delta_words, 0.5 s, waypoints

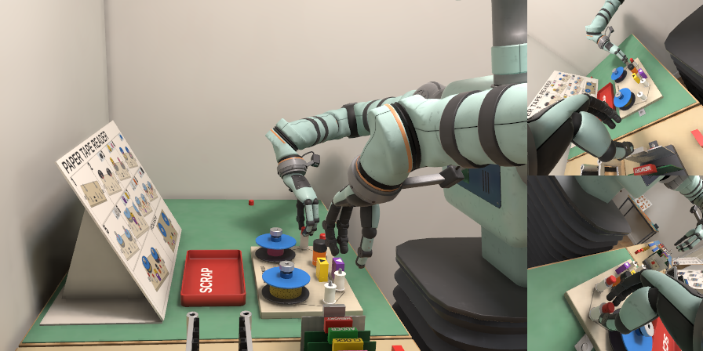R 99 375 1036, 0 100 0, 34 0 -94, 21, tips 13 23 104, 20 56 105, 6 56 105. L 125 266 644, 0 100 0, 42 0 -91, 33, tips 13 -17 104, 18 -62 105, 3 -62 105. Base. Camera 438, 1 25 97, 100 -3 0

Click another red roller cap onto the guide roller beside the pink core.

R right 0 close 10t500504500i500494500m500495500 L right 0 close 1t500500500i500500500m500500500 B500500500
